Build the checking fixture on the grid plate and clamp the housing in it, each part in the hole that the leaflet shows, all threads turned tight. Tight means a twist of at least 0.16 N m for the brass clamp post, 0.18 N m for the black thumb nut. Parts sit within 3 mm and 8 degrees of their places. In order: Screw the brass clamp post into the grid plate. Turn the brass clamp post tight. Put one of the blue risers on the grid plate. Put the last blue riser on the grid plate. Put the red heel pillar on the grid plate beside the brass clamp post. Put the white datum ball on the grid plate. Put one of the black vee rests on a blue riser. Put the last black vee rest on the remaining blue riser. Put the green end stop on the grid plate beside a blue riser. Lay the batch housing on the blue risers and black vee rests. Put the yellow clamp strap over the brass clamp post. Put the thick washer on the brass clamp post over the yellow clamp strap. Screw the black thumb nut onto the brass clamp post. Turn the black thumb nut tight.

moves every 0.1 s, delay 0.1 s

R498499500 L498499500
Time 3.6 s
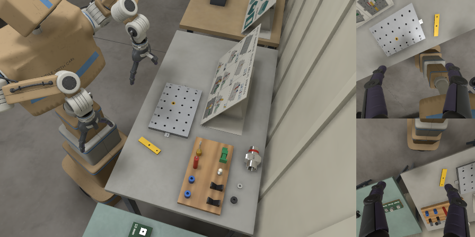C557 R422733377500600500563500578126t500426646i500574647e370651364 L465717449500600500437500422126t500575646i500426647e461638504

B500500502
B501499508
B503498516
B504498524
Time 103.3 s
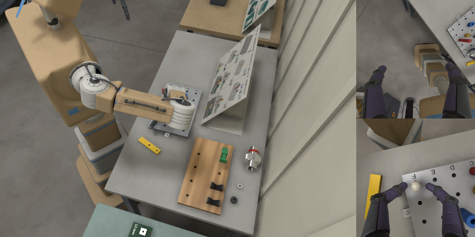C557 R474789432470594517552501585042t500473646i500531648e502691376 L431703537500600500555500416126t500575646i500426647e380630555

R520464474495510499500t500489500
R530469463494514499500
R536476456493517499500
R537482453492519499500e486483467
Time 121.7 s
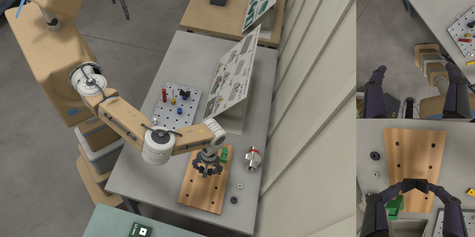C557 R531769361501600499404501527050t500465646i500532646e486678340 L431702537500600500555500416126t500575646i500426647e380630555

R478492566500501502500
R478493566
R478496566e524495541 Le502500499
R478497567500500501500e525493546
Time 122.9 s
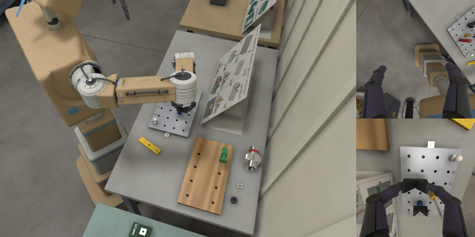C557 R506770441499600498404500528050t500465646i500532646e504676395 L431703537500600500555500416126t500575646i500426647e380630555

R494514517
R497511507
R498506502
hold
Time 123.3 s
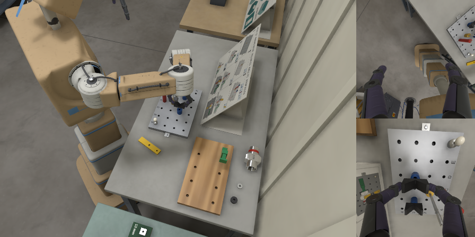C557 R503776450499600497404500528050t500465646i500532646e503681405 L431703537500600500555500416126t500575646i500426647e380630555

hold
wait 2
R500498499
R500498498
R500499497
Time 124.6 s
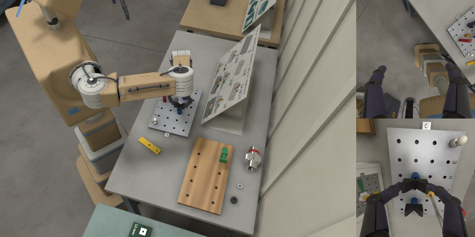C557 R503777450499600498404500528050t500465646i500532646e503681404 L431703537500600500555500416126t500575646i500426647e380630555

R499505500
R499506500501501500500
R499506500
R499506499
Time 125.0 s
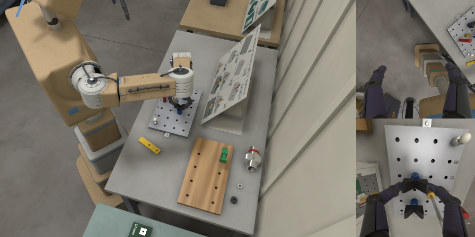C557 R504780450499600499404499529050t500465646i500532646e503683404 L431703537500600500555500416126t500575646i500426647e380630555

R498506499
R499505499
R499505499
hold
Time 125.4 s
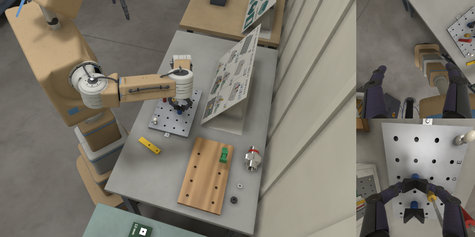C557 R504783450499600499404499529050t500465646i500532646e502685404 L431703537500600500555500416126t500575646i500426647e380630555

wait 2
Rt500511498i500484496
Rt500504499i500494499
Rt500499500i500501500
Rt500497500i500503500
Rt500495500i500505500
Rt500493500i500509500
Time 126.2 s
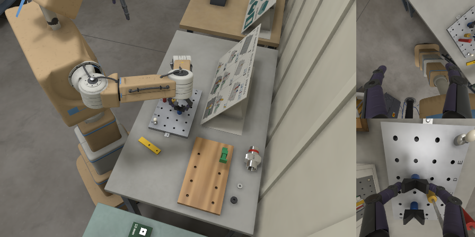C557 R503783450499600499404499529055t500463646i500535646e502685404 L431703537500600500555500416126t500575646i500426647e380630555

Rt500495500i500507500
Rt500498500i500504500
hold
hold
R499489499
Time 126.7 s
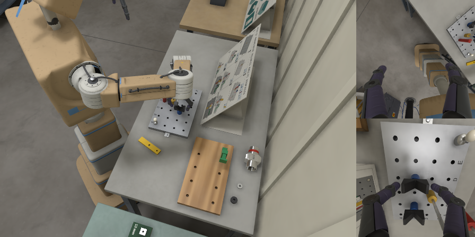C557 R503783450499600499404499529067t500458646i500542646e502686404 L431703537500600500555500416126t500575646i500426647e380630555

R500478498500501500500t500506500i500494500
R503465493500510499500t500512500i500488500e504478492
R506459486500520499500t500512500i500488500e504471484
R511462477500530500500t500502500i500496500e503471477
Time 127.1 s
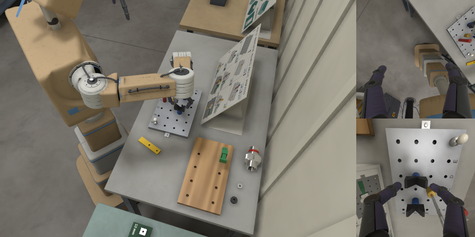C557 R504775449500600499406500534057t500463646i500537646e503680402 L431703537500600500555500416126t500575646i500426647e380630555

R515469471500535501500t500511498i500484497e501473475
R517476469499538500500t500503500i500496500e500480475
R516482470499537500500t500513497i500483495e499487476
R516486471500538500500t500499501i500503501e498490477
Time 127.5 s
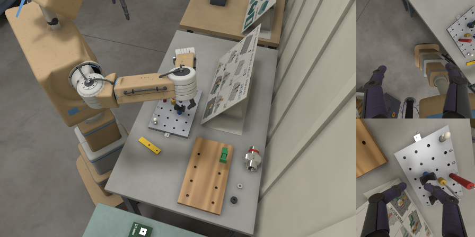C557 R510762438500600500433500574033t500474645i500524645e504669390 L431703537500600500555500416126t500575646i500426647e380630555

R516489471500539500500e498495476
R516492472499538500500t500495502e498499480
R515493473499537500500e498502482
R515494474499538499500e497497484
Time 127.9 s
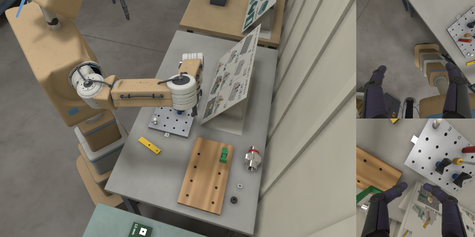C557 R518758426499600500483500598035t500473646i500525646e503666379 L431702537500600500555500416126t500575646i500426647e380630555

R516496473500538499500e496494486
R516497474500537499500e497499487
R516498475500537500500
R516499475499537500500
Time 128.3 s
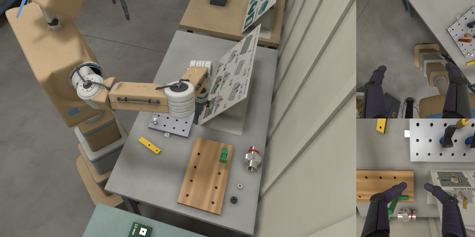C557 R525756414500600500538500593037t500473646i500526646e502665371 L431702537500600500555500416126t500575646i500426647e380630555

R517501474499537500500
R518501474500537499500
R518502474500537499500
R519504473499537499500
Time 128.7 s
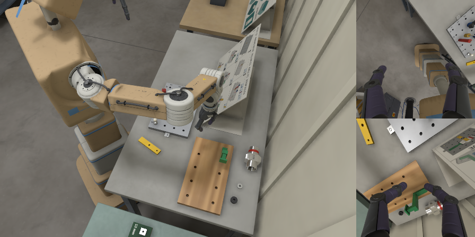C557 R534757404499600500581501559037t500473646i500526646e501668366 L431703537500600500555500416126t500575646i500426647e380630555

R521506472499537499500
R524508472500536499500
R525510471500535499500
R524511473499529499500
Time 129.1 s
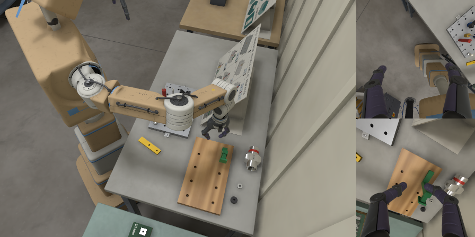C557 R543760392499600500600501507037t500473646i500526646e501672365 L431702537500600500555500416126t500575646i500426647e380630555

R521510477499522499500
R515508484499513499500
R509505491e504505518
R504502496e502502511
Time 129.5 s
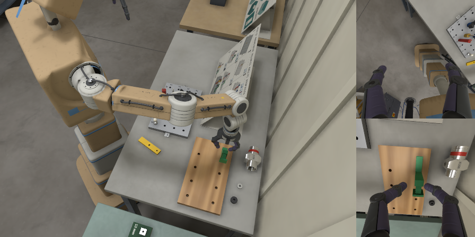C557 R553765382499600500596501473037t500473646i500526646e503677373 L431702537500600500555500416126t500575646i500426647e380630555

R500499498500500499500e501502506
R498498500e501502504
Re501500504
hold
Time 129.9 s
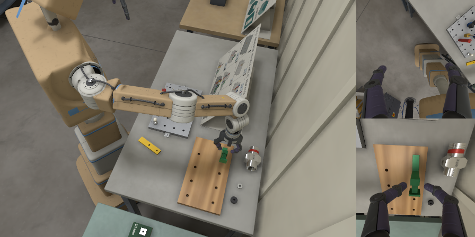C557 R555766380499600500596501473037t500473646i500526646e503678375 L431702537500600500555500416126t500575646i500426647e380630555

hold
hold
hold
R496498501
R495498501
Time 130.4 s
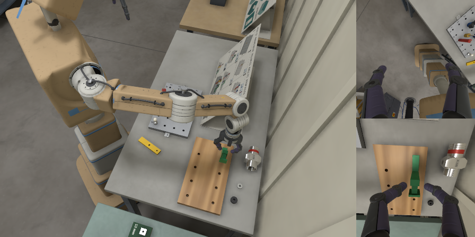C557 R555766380499600500596501473037t500473646i500526646e503677374 L431702537500600500555500416126t500575646i500426647e380630555

hold
hold
hold
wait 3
R497504500500500499500
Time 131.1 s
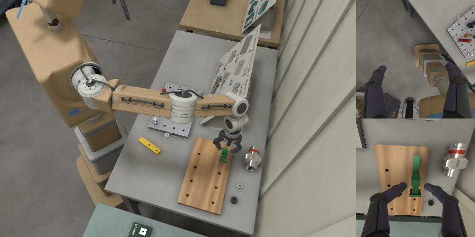C557 R554766381499600500596501473037t500473646i500526646e503677374 L431702537500600500555500416126t500575646i500426647e380630555

R497512499
R497516499
R498516500t500506500i500495500
R498515500t500512500i500489500
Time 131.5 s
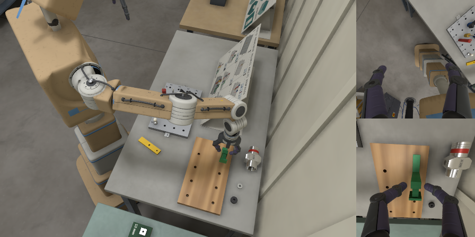C557 R554771380500600500596500473037t500473646i500526646e503680374 L431702537500600500555500416126t500575646i500426647e380630555

R497513500t500503500i500498500
R497507501t500507498i500489497
Rt500515494i500478491
Rt500525489i500466483
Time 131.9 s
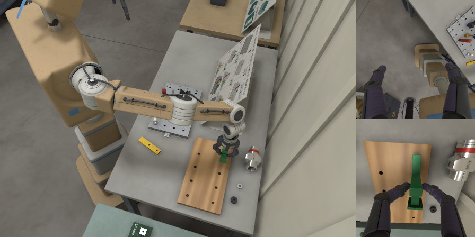C557 R554777380500600500596500473023t500480646i500520646e503684376 L431703537500600500555500416126t500575646i500426647e380630555

Rt500525488i500465482
Ri500466482
Rt500523489i500467483
Rt500522489i500468484
Rt500521490i500469485
R497494500i500470485
R497488500t500520491
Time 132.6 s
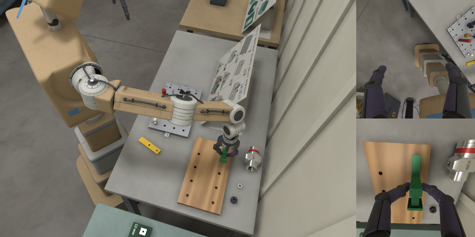C557 R554777380500600500596500473018t500483645i500517645e503684376 L431702537500600500555500416126t500575646i500426647e380630555

R496483502i500471486
R492482505500499500500
R485482511500492500500
R476482519500482500500
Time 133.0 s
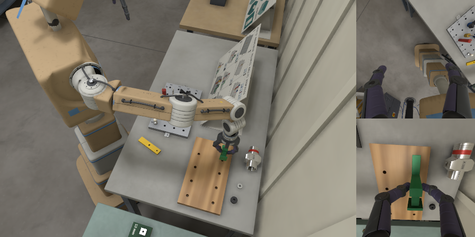C557 R553771382500600500597500475018t500483645i500517645e503680373 L431702537500600500555500416126t500575646i500426647e380630555

R472483524500473500500
R471484526501466501500
R473486525500464501500
R475488524500463501500
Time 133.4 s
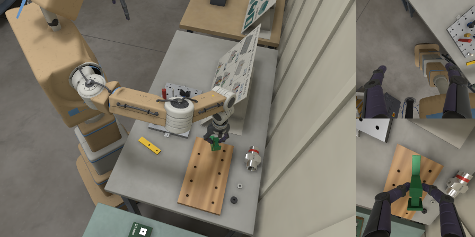C557 R542765391501600500599499516018t500483645i500517645e501674364 L431702537500600500555500416126t500575646i500426647e380630555

R477490522500463501500
R478491521501463501500
R478491521501462501500e502492508
R479492520500463501500e503491511
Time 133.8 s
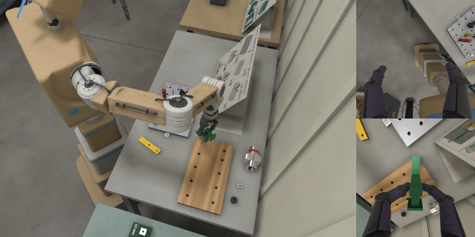C557 R533762401500600500575500566018t500483645i500517645e500671363 L431703537500600500555500416126t500575646i500426647e380630555

R480493520500464501500e503492511
R481494520500464501500
R481494520500463501500
R481495519500463500500
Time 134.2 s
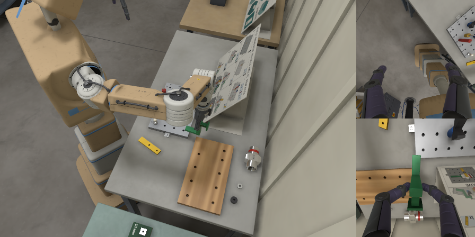C557 R525760409499600500530500595018t500483645i500517645e501668366 L431703537500600500555500416126t500575646i500426647e380630555

R480496520501463500500
R480497521501464501500
R480497521500464501500e504494519
R480498522500463500500e504494522
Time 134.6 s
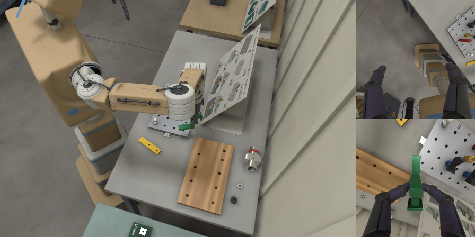C557 R517759418499600500476500597018t500483645i500517645e502667371 L431702537500600500555500416126t500575646i500426647e380630555

R480500523500464500500e503494524
R478502524500463500500
R477504525501463500500
R477508526501464500500
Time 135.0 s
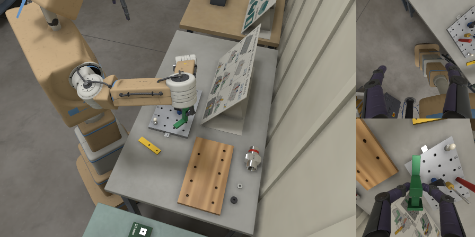C557 R508761429499600500424500565018t500483645i500517645e503664383 L431702537500600500555500416126t500575646i500426647e380630555

R479514524500468500500
R483518520500473500500
R487519514500481500500
R492515507500491500500
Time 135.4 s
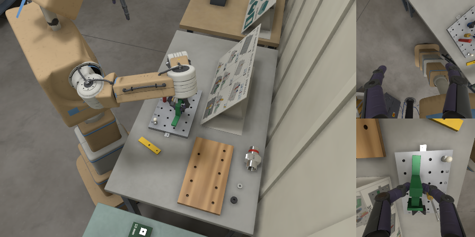C557 R501768437499600499406500533018t500483645i500517645e504667392 L431703537500600500555500416126t500575646i500426647e380630555

R496509502
R499503499501500500500t500519492i500472487
hold
R499498499500500500500
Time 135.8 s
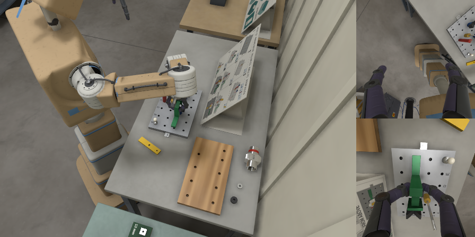C557 R500772438499600499404499528018t500483645i500517646e504670395 L431703537500600500555500416126t500575646i500426647e380630555

hold
hold
R498498500i500473487
Rt500518492
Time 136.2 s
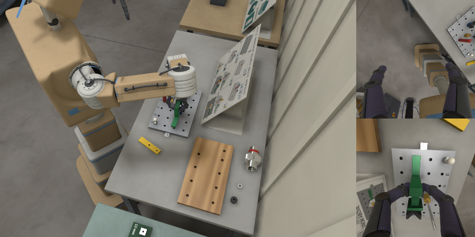C557 R500772438499600499404499528018t500483645i500517646e504670395 L431703537500600500555500416126t500575646i500426647e380630555

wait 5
R500498499
hold
R500498499
hold
